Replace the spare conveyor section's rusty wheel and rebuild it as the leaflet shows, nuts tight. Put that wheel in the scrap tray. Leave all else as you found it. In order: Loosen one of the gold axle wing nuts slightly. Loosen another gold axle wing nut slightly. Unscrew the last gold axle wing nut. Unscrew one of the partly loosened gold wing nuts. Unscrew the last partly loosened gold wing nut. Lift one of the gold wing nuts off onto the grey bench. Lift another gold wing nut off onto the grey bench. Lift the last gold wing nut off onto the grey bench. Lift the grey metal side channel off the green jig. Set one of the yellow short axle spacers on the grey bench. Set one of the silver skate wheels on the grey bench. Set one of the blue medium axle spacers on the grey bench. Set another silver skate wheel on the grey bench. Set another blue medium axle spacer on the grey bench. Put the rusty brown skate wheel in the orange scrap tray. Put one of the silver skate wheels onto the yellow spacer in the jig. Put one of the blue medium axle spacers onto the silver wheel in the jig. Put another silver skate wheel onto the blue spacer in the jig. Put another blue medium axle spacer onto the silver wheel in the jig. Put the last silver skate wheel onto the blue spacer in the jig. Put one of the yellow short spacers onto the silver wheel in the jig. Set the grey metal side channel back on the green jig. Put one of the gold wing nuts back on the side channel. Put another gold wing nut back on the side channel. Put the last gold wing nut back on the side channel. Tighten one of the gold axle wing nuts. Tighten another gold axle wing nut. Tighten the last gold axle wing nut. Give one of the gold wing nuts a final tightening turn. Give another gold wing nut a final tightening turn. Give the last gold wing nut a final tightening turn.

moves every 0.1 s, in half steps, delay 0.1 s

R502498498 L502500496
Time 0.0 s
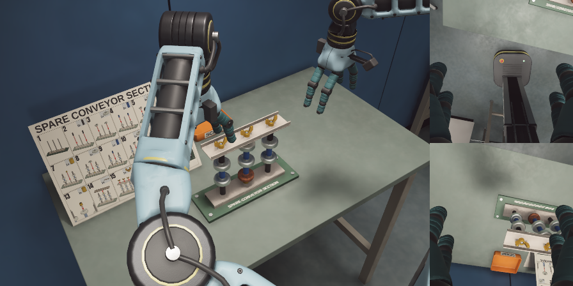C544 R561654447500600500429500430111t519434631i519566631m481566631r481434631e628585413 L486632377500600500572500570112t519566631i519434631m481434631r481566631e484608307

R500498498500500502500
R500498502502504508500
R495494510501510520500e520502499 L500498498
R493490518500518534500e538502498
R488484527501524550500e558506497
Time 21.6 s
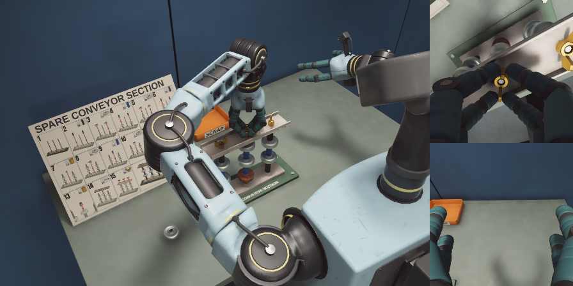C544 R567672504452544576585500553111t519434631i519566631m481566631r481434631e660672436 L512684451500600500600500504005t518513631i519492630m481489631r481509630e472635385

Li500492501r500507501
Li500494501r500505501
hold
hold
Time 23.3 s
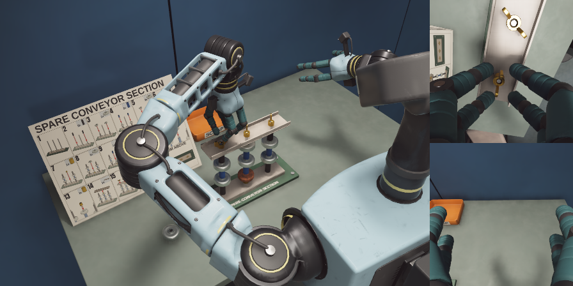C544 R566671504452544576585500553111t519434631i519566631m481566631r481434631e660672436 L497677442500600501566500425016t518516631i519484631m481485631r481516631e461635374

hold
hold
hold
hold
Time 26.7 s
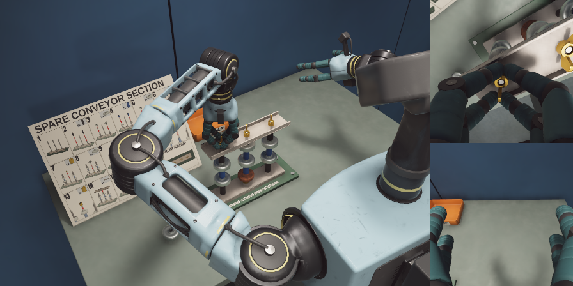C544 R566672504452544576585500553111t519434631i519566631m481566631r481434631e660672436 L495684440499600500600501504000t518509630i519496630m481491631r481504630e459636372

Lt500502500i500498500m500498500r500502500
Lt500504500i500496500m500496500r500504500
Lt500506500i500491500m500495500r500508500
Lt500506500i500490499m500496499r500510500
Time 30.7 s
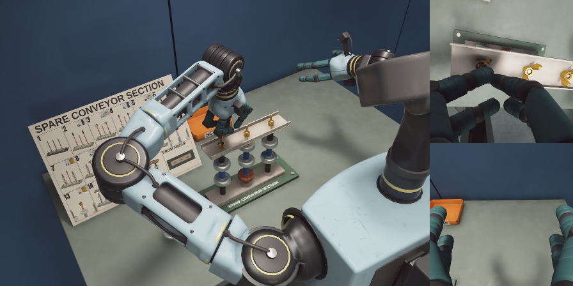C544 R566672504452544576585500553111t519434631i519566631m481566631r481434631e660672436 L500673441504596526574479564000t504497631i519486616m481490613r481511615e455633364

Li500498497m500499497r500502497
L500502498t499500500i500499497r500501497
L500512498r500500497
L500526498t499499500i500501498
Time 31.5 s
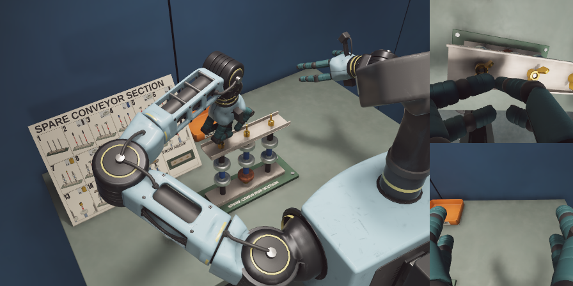C544 R566672504452544576585500553111t519434631i519566631m481566631r481434631e660672436 L500679441504597526574480564000t501499632i519487606m481487606r481513606e454634364

L496526504
L489512509
L477502513
L463500510
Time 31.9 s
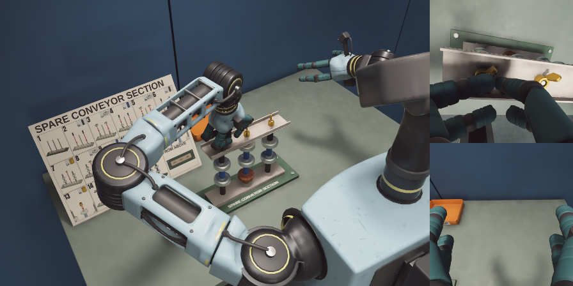C544 R566671504452544576585500553111t519434631i519566631m481566631r481434631e660672436 L499684442504597526574479564000t501499632i519487605m481487606r481513605e454636364

L456498499500500500500
L453498487
L461500474t500499500
L472500464t500497499
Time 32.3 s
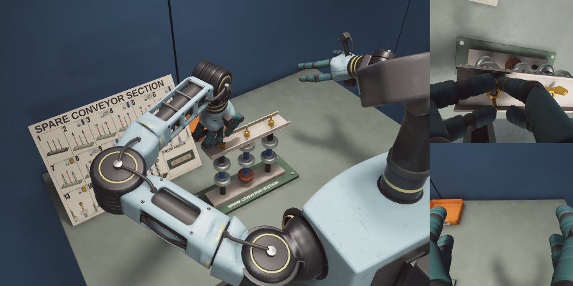C544 R567672504452544576585501553111t519434631i519566631m481566631r481434631e660672436 L493684443505597526574479564000t501502633i519487605m481487606r481513605e452637362

L490498457
L506498458t500495498
L524498463t500495498
L538498474498500500500
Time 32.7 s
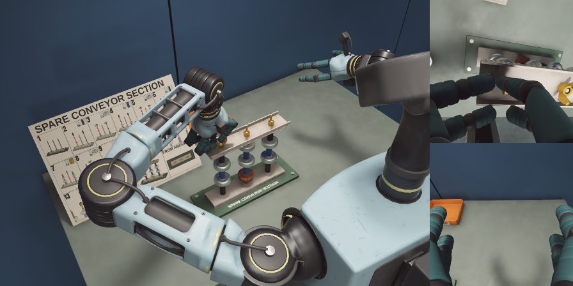C544 R566672504452544576585500553111t519434631i519566631m481566631r481434631e660672436 L490684437504596526574479564000t502501633i519487605m481487606r481513605e450638356

L547498489
L548498503
L541500516t499502500
L532500528
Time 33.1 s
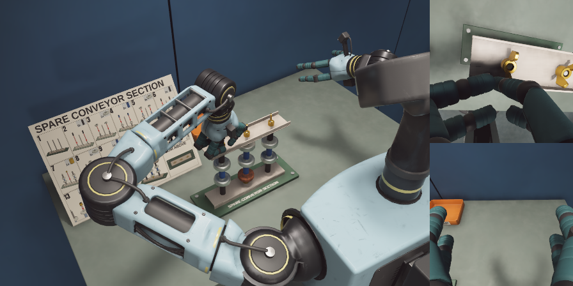C544 R566671504452544576585500553111t519434631i519566631m481566631r481434631e660672436 L496684435504597525574480565000t502495631i519487605m481487606r481513605e451637358

L514500537t499505502e518492533
L498500538
L478500533t499505502
L465500524t499504501
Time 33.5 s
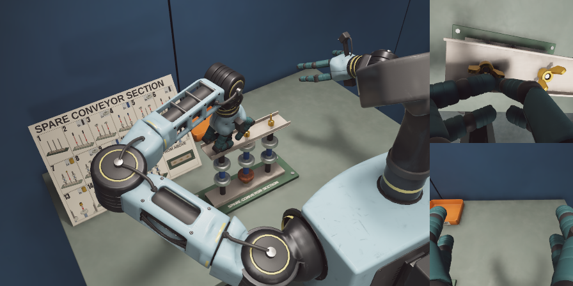C544 R567671504452544576585500553111t519434631i519566631m481566631r481434631e660672436 L500684440504597525574480564000t501498631i519487605m481487606r481513605e454636364

L455500509
L452500497
L457498482
L466498470
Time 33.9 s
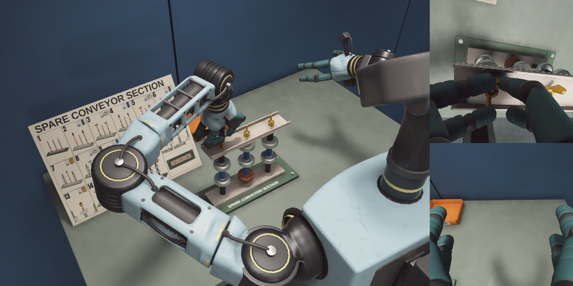C544 R567672504452544576585501553111t519434631i519566631m481566631r481434631e660672436 L494684443505597525574480564000t501503633i519487605m481487606r481513605e453637363

L482498459t500497499
L497498456t500496498
L514500459t500495498
L530500468t499494498
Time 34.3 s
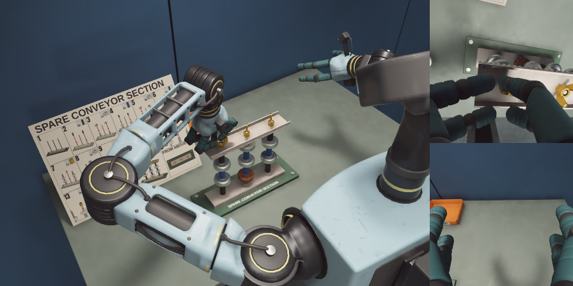C544 R566672504452544576585500553111t519434631i519566631m481566631r481434631e660672436 L490684438505597526574479564001t501504634i519487605m481487606r481513605e450638357

L543498480
L548498495t499497499
L545498511
L539500524
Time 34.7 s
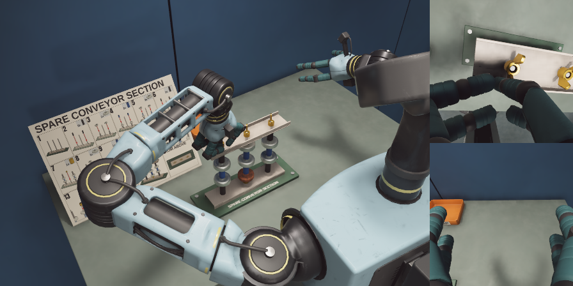C544 R566671504452544576585500553111t519434631i519566631m481566631r481434631e660672436 L495684434504597525574480564000t501496631i519487605m481487606r481513605e450637357

L524500533t499501500
L508500539t499504501
L488500535t500505501
L472500530t500506502
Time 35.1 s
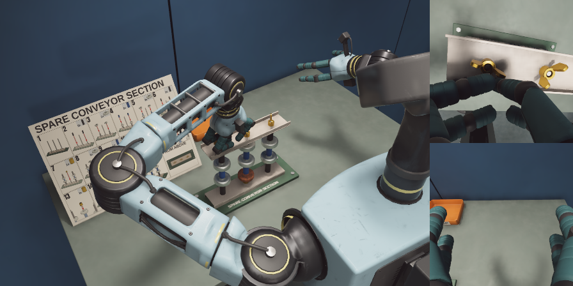C544 R566671504452544576585500553111t519434631i519566631m481566631r481434631e660672436 L500684439504597525574480565000t501495631i519487605m481487606r481513605e453637363

L459498518e496500494
L452498503t499503501e491500483
L453498487
L459500474
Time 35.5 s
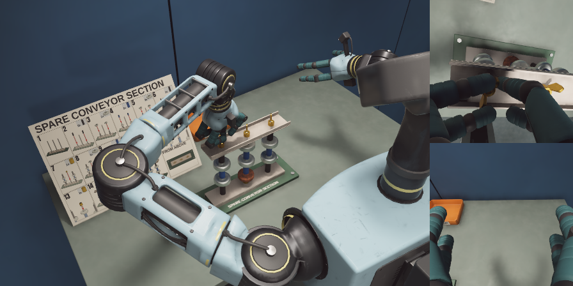C544 R567672504452544576585501553111t519434631i519566631m481566631r481434631e660672436 L495684444505597525574480564000t501502633i519487605m481487606r481513605e453637364

L474500464t500497499
L488500457t500496498
L506498458t500495498
L522498461t500494498
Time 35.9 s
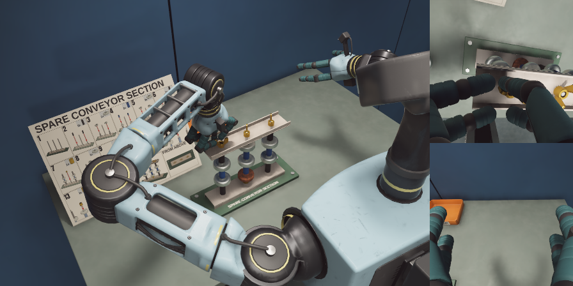C544 R566672504452544576585500553111t519434631i519566631m481566631r481434631e660672436 L489684439505597526574479564001t501504634i519487605m481487606r481513605e450638358

L538498474t499495498
L547498487
L548498503
L543500517t499501500
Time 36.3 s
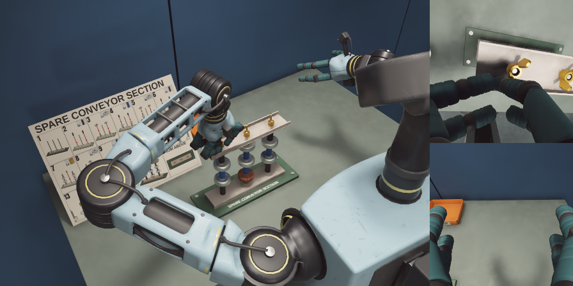C544 R566671504452544576585500553111t519434631i519566631m481566631r481434631e660672436 L494684434504597525574480565000t501496631i519487605m481487606r481513605e450637356

L530500530t499503501
L516500537
L498500538t499504501
L480500533t499504501
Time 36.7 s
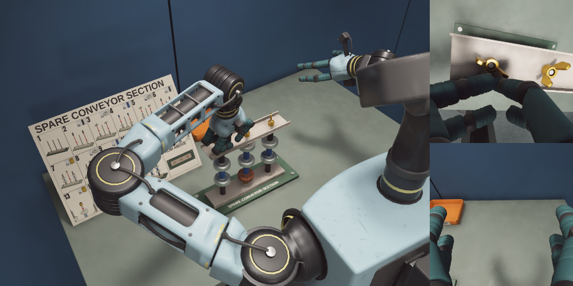C544 R566671504452544576585500553111t519434631i519566631m481566631r481434631e660672436 L500684437504597525574480564000t501495631i519487605m481487606r481513605e453636363

L465500524t499505501
L455498511t499504501
L452498495t499503501
L455498481e484500469
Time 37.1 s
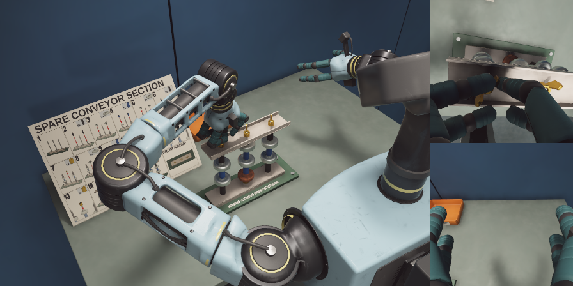C544 R567672504452544576585501553111t519434631i519566631m481566631r481434631e660672436 L496684444505597525574480564000t501501633i519487605m481487606r481513605e454637364

L466500468t500498499
L480500461
L498500458
L514498459t500495498
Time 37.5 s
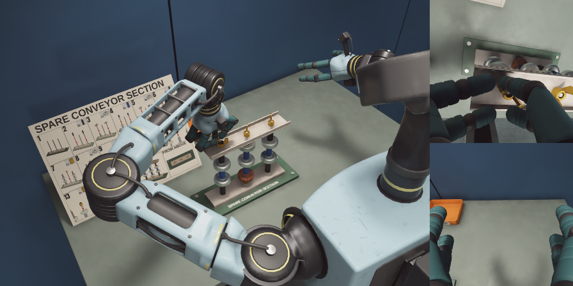C544 R567672504452544576585501553111t519434631i519566631m481566631r481434631e660672436 L490684441505597525574479564002t501505634i519487605m481487606r481513605e451638358

L530498470
L537498482t499496498
L531498492t499497498
Lt499498499
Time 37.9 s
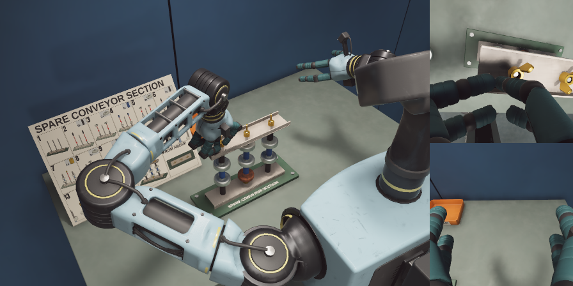C544 R566671504452544576585500553111t519434631i519566631m481566631r481434631e660672436 L493684435504597526574480564000t502499632i519487605m481487606r481513605e450637356

Lt499499499
Lt498502501
hold
L502498498t498504502
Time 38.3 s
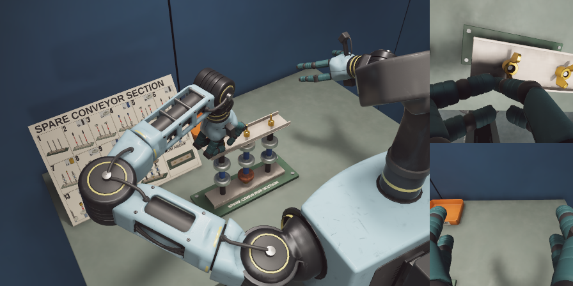C544 R566671504452544576585500553111t519434631i519566631m481566631r481434631e660672436 L495683434505597525574480564000t501496631i519487605m481487606r481513605e450637357

L502482498
L504466500
L513462511
L527472524t499502500
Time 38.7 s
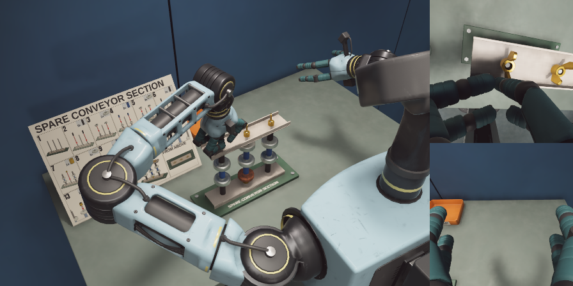C544 R566671504452544576585500553111t519434631i519566631m481566631r481434631e660672436 L495680435505597525574480564000t501498632i519487605m481487606r481513605e450636357

L546486545
L559496559t500503500
L555504555t500501500
L540514538e532494544
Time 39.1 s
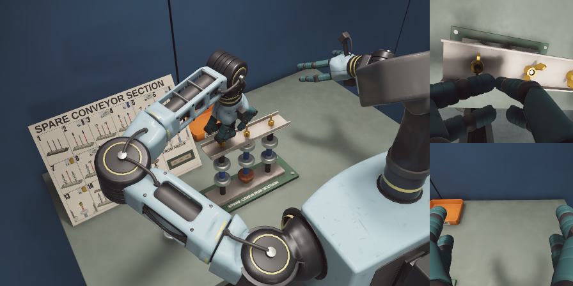C544 R566672504452544576585500553111t519434631i519566631m481566631r481434631e660672436 L503678443505597524574480564000t501500632i519487605m481487606r481513605e455634366

L521528519t500499500
L508538502
L504530492
L509516486
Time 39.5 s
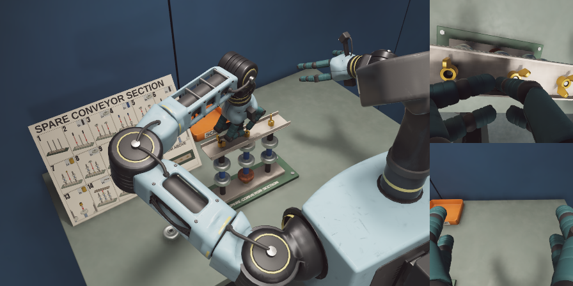C544 R567671504452544576585500553111t519434631i519566631m481566631r481434631e660672436 L507683447504597525574480564000t501500633i519487605m481487606r481513605e459634371

L525504485
L537500486
L544498497
L546500509
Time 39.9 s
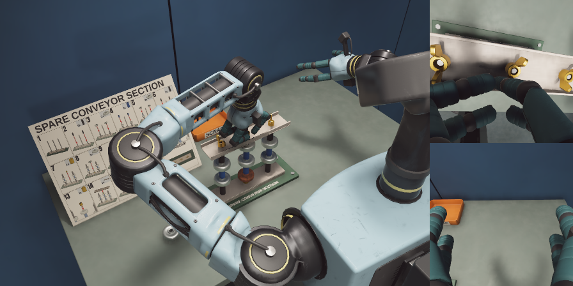C544 R566672504452544576585500553111t519434631i519566631m481566631r481434631e660672436 L511684445504597525574480565000t502498632i519487605m481487606r481513605e459634372

L537500524
L524500533
L504500538t500503501
L486500537t500504501
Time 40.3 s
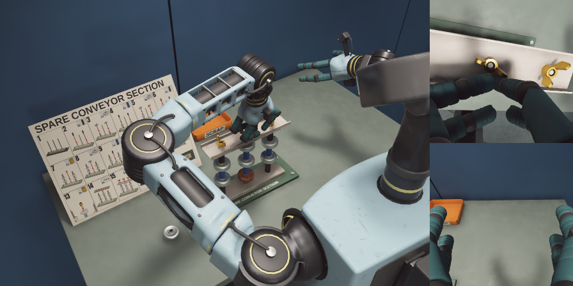C544 R567671504452544576585500553111t519434631i519566631m481566631r481434631e660672436 L517684449504597525574480564000t501497631i519487605m481487606r481513605e464634377

L466500528t500504501
L455500515t500504501
L450498499
L453498485
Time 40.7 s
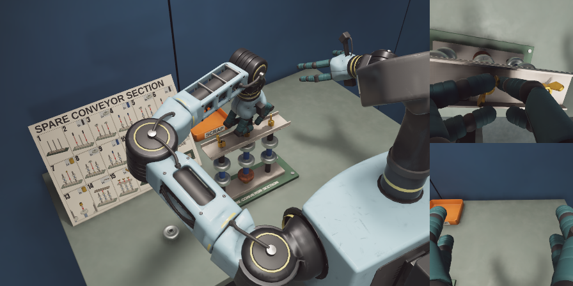C544 R567672504452544576585501553111t519434631i519566631m481566631r481434631e660672436 L512684454505597525574480564000t501502633i519487605m481487606r481513605e465635378

L464498470
L476498461t500498499
L495498456
L512498459
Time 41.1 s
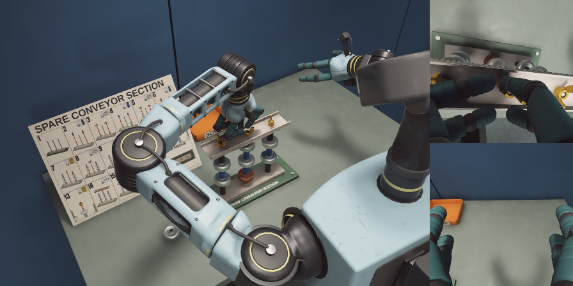C544 R567672504452544576585501553111t519434631i519566631m481566631r481434631e660672436 L506684450505597526574479564002t501505634i519487605m481487606r481513605e460636373

L532498466t500494498
L543498476t499494498
L548498493
L547500511t499498499
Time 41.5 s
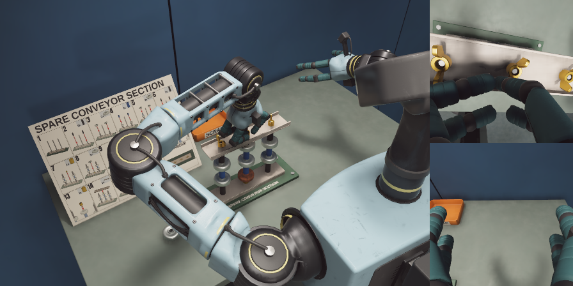C544 R566671504452544576585500553111t519434631i519566631m481566631r481434631e660672436 L511684445504597526574480565000t502498632i519487605m481487606r481513605e459635372

L537500526t499501500
L524500535t499503501
L504500538
L486500535t499505502
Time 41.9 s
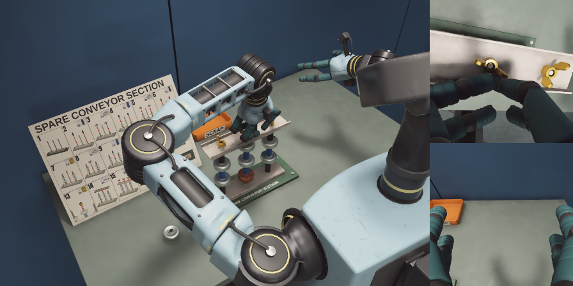C544 R566671504452544576585500553111t519434631i519566631m481566631r481434631e660672436 L517684449504597525574480564000t501496631i519487605m481487606r481513605e464634377

L468500526t499505501
L457500516t499504501
L450500499e483496481
L451498485t499501500e476498473
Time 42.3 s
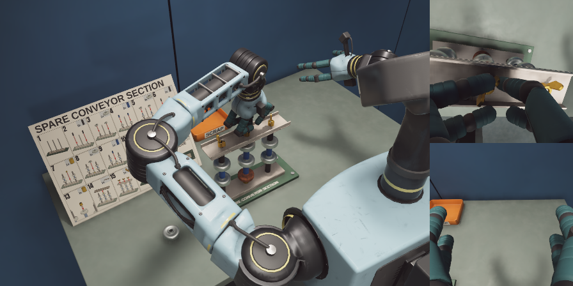C544 R567672504452544576585501553111t519434631i519566631m481566631r481434631e660672436 L512684454505597525574480564000t501502633i519487605m481487606r481513605e465635379

L462498472t499499499
L476498461t499497499
L495498456
L513498457t500495498
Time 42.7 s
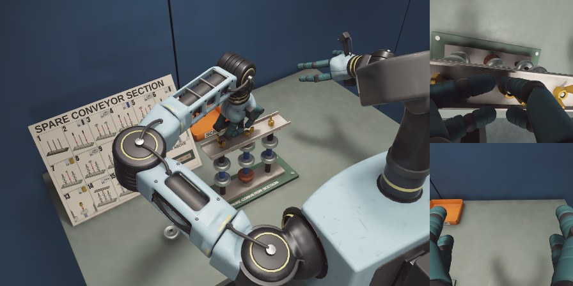C544 R566672504452544576585501553111t519434631i519566631m481566631r481434631e660672436 L506684450505597526574479564002t501505634i519487605m481487606r481513605e460635373

L530500466t500495498
L543500476t499495498
L548498495t499496498
L547498511
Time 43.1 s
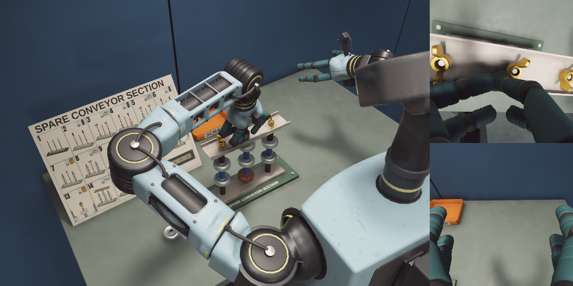C544 R566671504452544576585500553111t519434631i519566631m481566631r481434631e660672436 L511684445504597526574480564000t501497632i519487605m481487606r481513605e459634372

L537498526
L524500533
L504500538t499504501
L486500535t499505502
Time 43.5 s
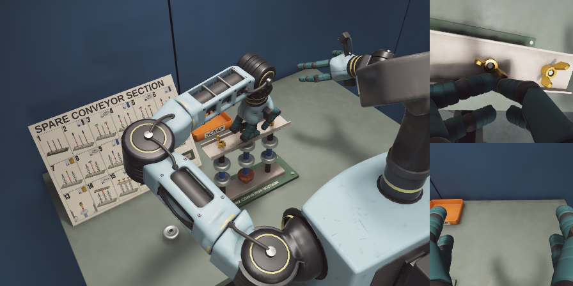C544 R566671504452544576585500553111t519434631i519566631m481566631r481434631e660672436 L517684449504597525574480564000t501494630i519487605m481487606r481513605e464634377

L466500528t499506502
L455500515t499506502
L450500499
L453498485
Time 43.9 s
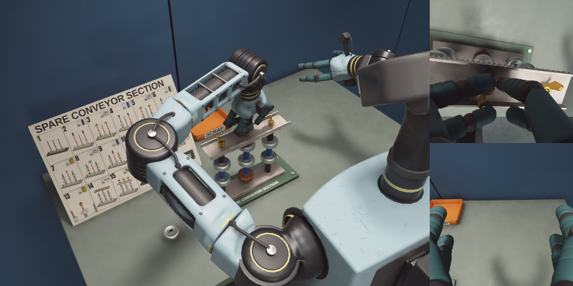C544 R567672504452544576585501553111t519434631i519566631m481566631r481434631e660672436 L512684454505597525574480564000t501502633i519487605m481487606r481513605e465635378

L464498470
L476498461t500497499
L495498456
L513498457t500495498
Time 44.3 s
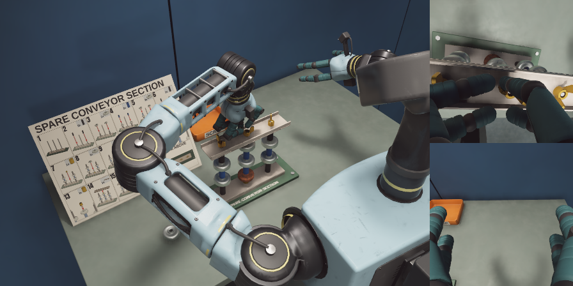C544 R567672504452544576585501553111t519434631i519566631m481566631r481434631e660672436 L507684451505597525574479564002t501505634i519487605m481487606r481513605e460636373

L530498466t499494497
L543498478t499494497
L548498495e521488521
L547500511t499499499
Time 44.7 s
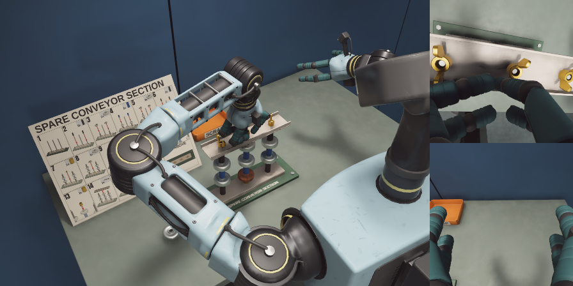C544 R566671504452544576585500553111t519434631i519566631m481566631r481434631e660672436 L510684445504597526574480564000t501498631i519487605m481487606r481513605e459635372

L537500524t499500500
L524500533
L504500538t499503501
L486500535t499505502
